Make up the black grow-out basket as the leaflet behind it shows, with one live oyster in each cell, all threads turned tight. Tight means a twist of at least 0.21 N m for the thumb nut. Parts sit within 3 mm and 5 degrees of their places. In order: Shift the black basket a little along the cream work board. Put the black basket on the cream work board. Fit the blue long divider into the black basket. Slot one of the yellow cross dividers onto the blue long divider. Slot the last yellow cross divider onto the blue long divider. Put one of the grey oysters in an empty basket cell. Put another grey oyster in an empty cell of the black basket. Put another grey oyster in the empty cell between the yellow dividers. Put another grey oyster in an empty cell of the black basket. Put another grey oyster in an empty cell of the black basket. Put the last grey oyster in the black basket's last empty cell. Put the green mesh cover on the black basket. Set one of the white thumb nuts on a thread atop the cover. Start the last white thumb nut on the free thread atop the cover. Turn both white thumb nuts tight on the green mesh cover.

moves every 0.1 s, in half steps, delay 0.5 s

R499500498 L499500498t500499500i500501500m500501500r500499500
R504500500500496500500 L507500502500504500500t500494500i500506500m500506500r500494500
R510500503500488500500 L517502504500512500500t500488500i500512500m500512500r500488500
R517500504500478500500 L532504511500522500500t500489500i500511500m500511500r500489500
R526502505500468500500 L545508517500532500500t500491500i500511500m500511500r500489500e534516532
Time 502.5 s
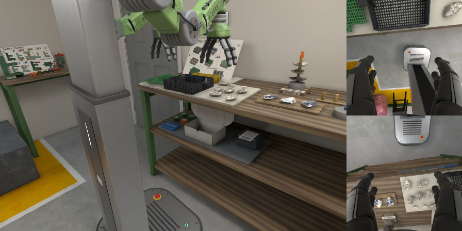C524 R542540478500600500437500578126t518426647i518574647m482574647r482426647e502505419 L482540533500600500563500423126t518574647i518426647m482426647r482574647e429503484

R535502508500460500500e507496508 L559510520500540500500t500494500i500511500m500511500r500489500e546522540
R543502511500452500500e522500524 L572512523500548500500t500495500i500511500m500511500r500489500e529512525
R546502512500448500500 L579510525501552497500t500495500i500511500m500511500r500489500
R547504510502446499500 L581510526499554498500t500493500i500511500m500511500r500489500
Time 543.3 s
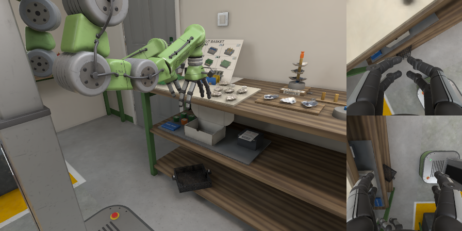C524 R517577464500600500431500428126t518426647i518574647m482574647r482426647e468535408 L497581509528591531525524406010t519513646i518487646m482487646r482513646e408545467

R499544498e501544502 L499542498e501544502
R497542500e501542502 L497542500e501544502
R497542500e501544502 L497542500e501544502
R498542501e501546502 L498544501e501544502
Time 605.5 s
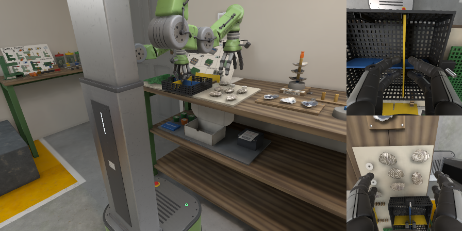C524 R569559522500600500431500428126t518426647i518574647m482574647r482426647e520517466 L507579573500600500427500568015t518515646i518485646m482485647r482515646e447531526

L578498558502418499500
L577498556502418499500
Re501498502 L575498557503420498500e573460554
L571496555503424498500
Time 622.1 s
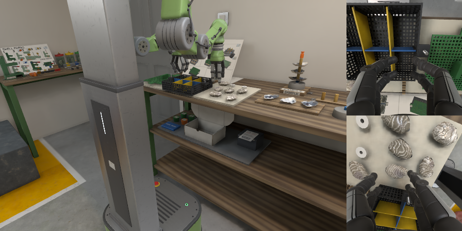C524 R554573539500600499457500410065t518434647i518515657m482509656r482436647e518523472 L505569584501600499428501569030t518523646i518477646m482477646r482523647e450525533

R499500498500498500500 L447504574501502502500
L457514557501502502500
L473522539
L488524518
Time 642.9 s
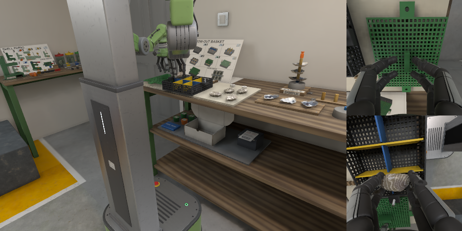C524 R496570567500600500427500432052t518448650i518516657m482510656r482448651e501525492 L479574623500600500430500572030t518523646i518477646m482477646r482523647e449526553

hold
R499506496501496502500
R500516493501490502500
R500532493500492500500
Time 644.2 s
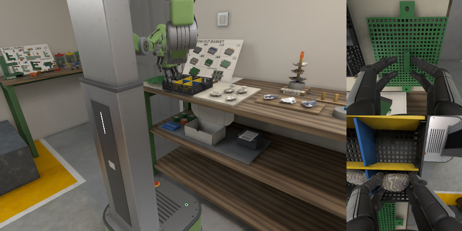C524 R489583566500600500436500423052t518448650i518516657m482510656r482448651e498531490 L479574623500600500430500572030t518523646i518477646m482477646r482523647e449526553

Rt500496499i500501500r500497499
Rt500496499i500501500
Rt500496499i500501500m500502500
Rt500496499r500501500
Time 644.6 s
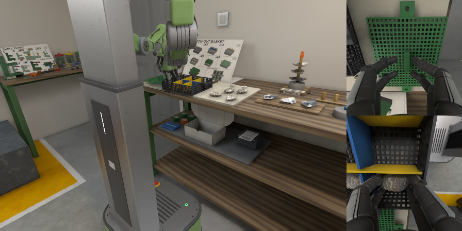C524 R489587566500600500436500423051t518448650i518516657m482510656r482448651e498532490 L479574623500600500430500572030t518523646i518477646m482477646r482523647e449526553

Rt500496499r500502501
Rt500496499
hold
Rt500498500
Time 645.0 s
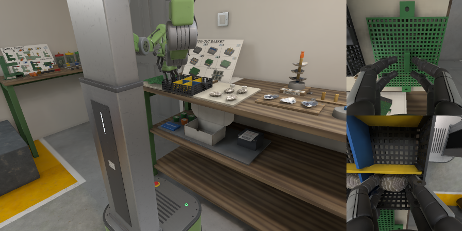C524 R488587566500600500436500423054t518444649i518514657m482508656r482444650e498532489 L479574623500600500430500572030t518523646i518477646m482477646r482523647e449526553

Rt500498500
hold
Rt500496499
R500494497t500499499i500501500m500499500r500503500
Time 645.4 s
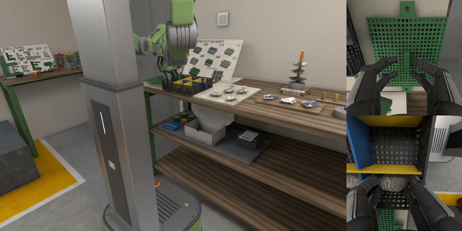C524 R489587566500600500436500423057t518439648i518513657m482506655r482444650e498532489 L479574623500600500430500572030t518523646i518477646m482477646r482523647e449526553

R500482497t500498499r500505500e500486503 Le501502502
R499464498r500506500
R499444498r500508500
R505428497r500508500
R525422487r500509501
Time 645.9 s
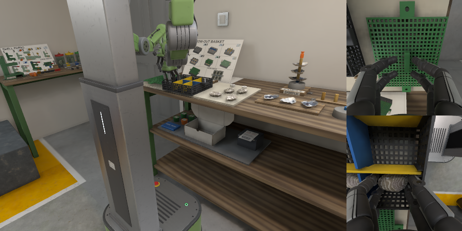C524 R488587566500600500436500423060t518437648i518513657m482506655r482444650e498532489 L479574623500600500430500572030t518523646i518477646m482477646r482523647e449526553

R547432474500502500500
R574458459500506500500
R594484450499506498500
R604498446497506500500
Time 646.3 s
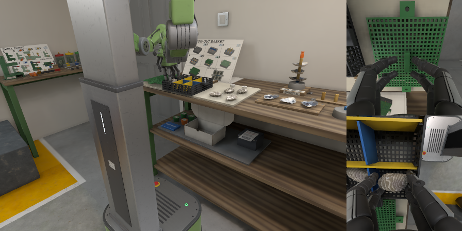C524 R488578566500600500436500423060t518436647i518512656m482506655r482445650e498529490 L479574623500600500430500572030t518523646i518477646m482477646r482523647e449527553

R607498446497506500500
R605500447499508498500
R605500447499508498500
R604500446499506498500
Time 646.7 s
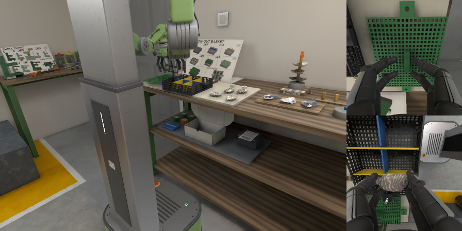C524 R500566560500600501434501425061t518435647i518513657m482506655r482446650e502524486 L479574623500600500430500572030t518523646i518477646m482477646r482523647e449527553

R604500446499506498500
R604500446499506498500
R604500446499506498500
R603500449499506498500
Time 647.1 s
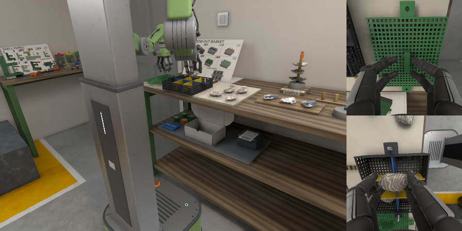C524 R522566549500600501430500429062t518435647i518513657m482506655r482446650e509525477 L479574623500600500430500572030t518523646i518477646m482477646r482523647e449527553

R596504452499506498500
R573518461499506498500
R549532472
R527534486
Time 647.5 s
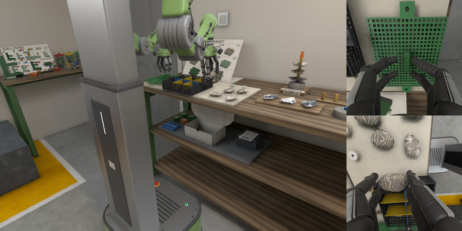C524 R544566538500600500427500432062t518435647i518513657m482506655r482446650e514525471 L479574623500600500430500572030t518523646i518477646m482477646r482523647e449527553

R508528494502500499500
R500514497
R498504497
hold
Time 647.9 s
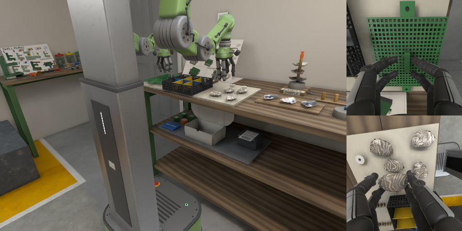C524 R562569529500600500424499435062t518435647i518513657m482506655r482446650e519525469 L479574623500600500430500572030t518523646i518477646m482477646r482523647e449527553

hold
Rt500495500m500501500r500493500
Rt501494500m500501500
Rm500501500r500493499
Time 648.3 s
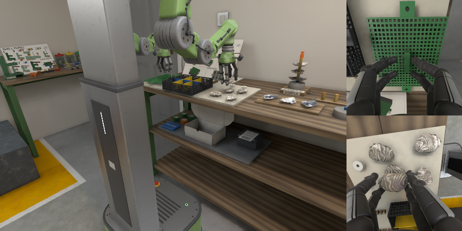C524 R565574529500600500424500435062t518435647i518513657m482506655r482446650e520528468 L479574623500600500430500572030t518523646i518477646m482477646r482523647e449527553

Rm500502500r500493499
Rr500492498
Rr500495498
hold
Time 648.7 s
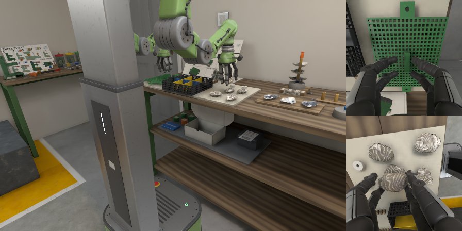C524 R564574529500600500424500435064t518432647i518512656m482506655r482443650e519528468 L479574623500600500430500572030t518523646i518477646m482477646r482523647e449527553

hold
Rr500499499
hold
hold
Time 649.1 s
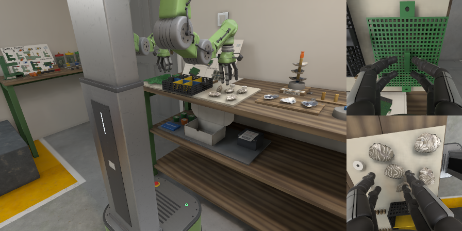C524 R564574529500600500424500435065t519429647i518510656m482502654r482435649e519528468 L479574623500600500430500572030t518523646i518477646m482477646r482523647e449527553

R501512494497496502500t500497499 Le503510505
R501526492495492506500
R504540492493490507500
R503548493495492506500t500498499
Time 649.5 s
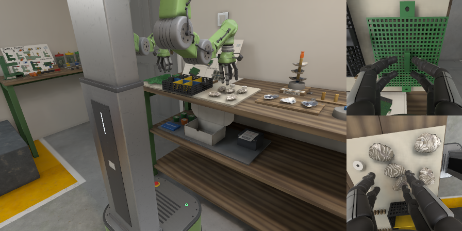C524 R564574529500600500424500435065t519429647i518510656m482501654r482433647e519528468 L479574623500600500430500572030t518523646i518477646m482477646r482523647e449527553

R501550494
R503538498
R507520503
R507506507
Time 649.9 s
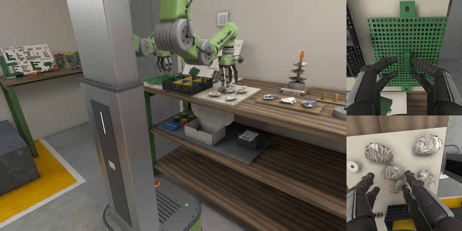C524 R565578528497600497426496432067t519427646i518510656m482501654r482433647e520529468 L479574623500600500430500572030t518523646i518477646m482477646r482523647e449528553

R506502505
hold
hold
hold
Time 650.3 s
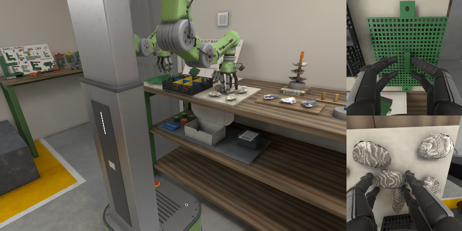C524 R565587527495600495428493430069t519426645i518510656m482501654r482433647e521532469 L479574623500600500430500572030t518523646i518477646m482477646r482523647e449528553

hold
hold
hold
hold
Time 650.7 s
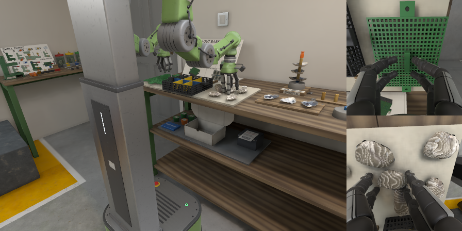C524 R567588529495600495428493430069t519425645i518510656m482501654r482433647e522532471 L479574623500600500430500572030t518523646i518477646m482477646r482523647e449528553

Rt500505502r500503501
hold
Rt500505502r500503501
Rt500505502r500503501
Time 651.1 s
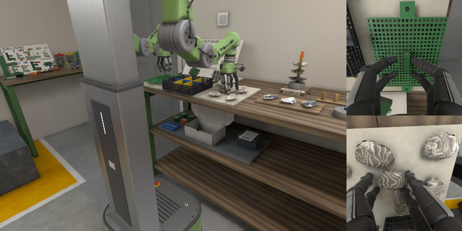C524 R567588528495600495428493431068t519425645i518510656m482501654r482433647e522532471 L479574623500600500430500572030t518523646i518477646m482477646r482523647e449528553

Rt500505502r500503501
Rt500505501r500503501
Rt500505501r500503501
Rt500505501r500503501
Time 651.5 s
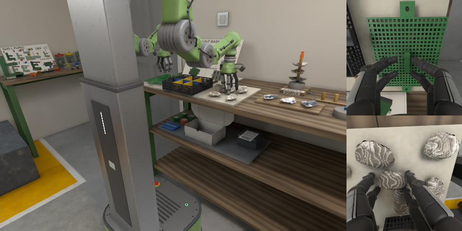C524 R567588528495600495428493431064t519430647i518510656m482501654r482435648e522532471 L479574623500600500430500572030t518523646i518477646m482477646r482523647e449528553

Rt500505501r500503501
Rt499505501r500503501
Rt499506501r500503501
Rt499506501r500503501
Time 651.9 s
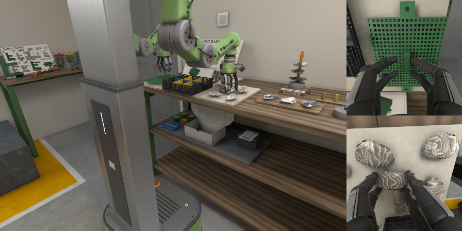C524 R567588528495600495428493431058t519436649i518510656m482501654r482438649e522532471 L479574623500600500430500572030t518523646i518477646m482477646r482523647e449528553

Rt499506501r500503501
Rm500504501r500503501
Rm500503501r500503501
Rr500503501
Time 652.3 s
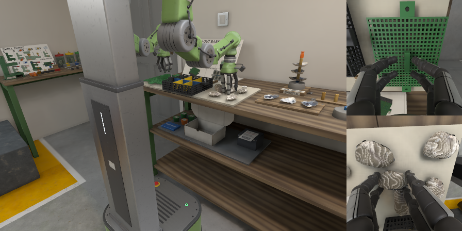C524 R567588528495600495428493431054t518440650i518510656m482502654r482441650e522532471 L479574623500600500430500572030t518523646i518477646m482477646r482523647e449528553

hold
Ri500501500r500503500
Rm500499500r500503500
Rm500501500r500503500
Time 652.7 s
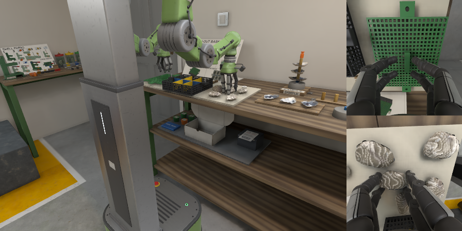C524 R567588529495600495428493431052t518443650i518511656m482504655r482445651e522532471 L479574623500600500430500572030t518523646i518477646m482477646r482523647e449528553

Rm500501500r500503500
Rm500501500r500503500
R499498498500498500500r500503500
hold
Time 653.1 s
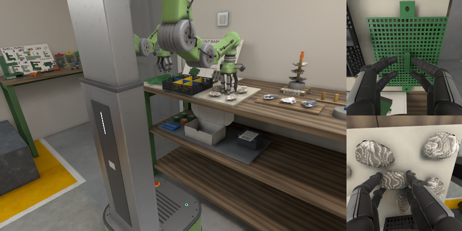C524 R567588528495600495428493431052t517444650i518512656m482506655r482448652e522532471 L479574623500600500430500572030t518523646i518477646m482477646r482523647e449528553

hold
R499496498
R500482497
R499464498503500498500
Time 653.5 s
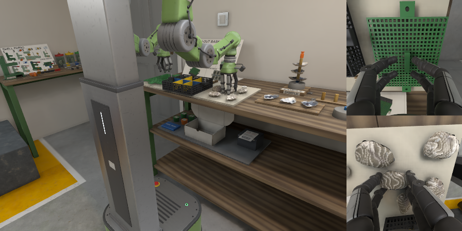C524 R567588528495600495428493430052t517444650i518511656m482506655r482450651e522532471 L479574623500600500430500572030t518523646i518477646m482477646r482523647e449528553

R496442501505500497500
R489426505504500495500
R472418522504500495500
R450424543504498495500
R432448563503498498500
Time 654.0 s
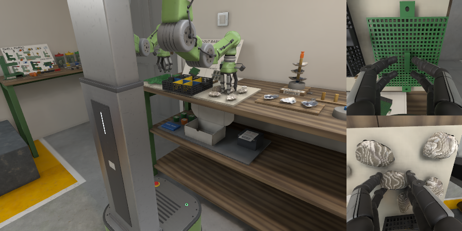C524 R566586528495600495429493430052t517444650i518512656m482506655r482451651e522531471 L479574623500600500430500572030t518523646i518477646m482477646r482523647e449528553

R422476573
R415492577500498500500
R415498577
R415500577501498502500
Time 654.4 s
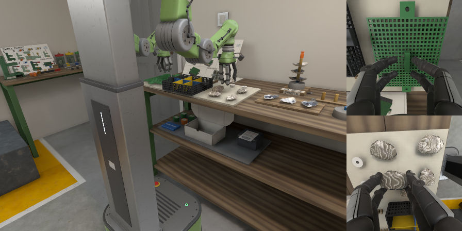C524 R564572531499600498429498430052t517444650i518512656m482506655r482451651e521527470 L479574623500600500430500572030t518523646i518477646m482477646r482523647e449528553

R414498576
R416498575503498500500
R422500570503496500500
R437512557
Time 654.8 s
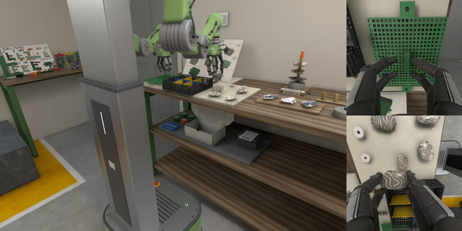C524 R550565544500600499430500429052t517444650i518512656m482506655r482451651e518524478 L479574623500600500430500572030t518523646i518477646m482477646r482523647e449528553

R456522539
R478528518
R495526503
R500516497
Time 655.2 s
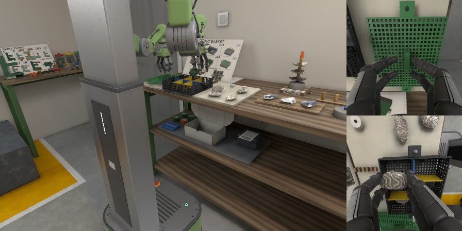C524 R530565563501600499431500428052t517444650i518512656m482506655r482451651e513522490 L479574623500600500430500572030t518523646i518477646m482477646r482523647e449528553

hold
hold
hold
R498510497500502500500
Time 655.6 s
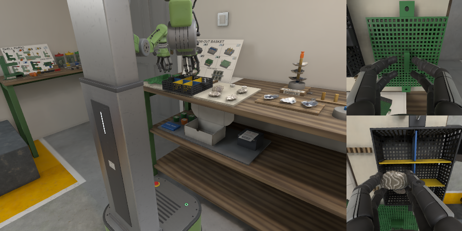C524 R520569572500600499432500427052t517444650i518512656m482506655r482451651e510523497 L479574623500600500430500572030t518523646i518477646m482477646r482523647e449528553

R494524499500506500500
R494536499
R499540498
R500542497
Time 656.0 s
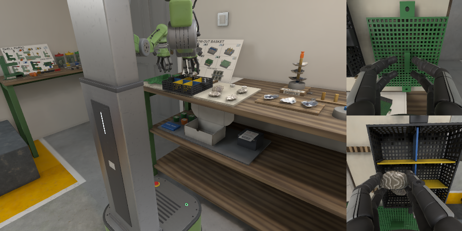C524 R520572572500600500432500427052t517444650i518512656m482506655r482451651e510524497 L479574623500600500430500572030t518523646i518477646m482477646r482523647e449528553

R500540497
R499532496
R499520496
R500508497
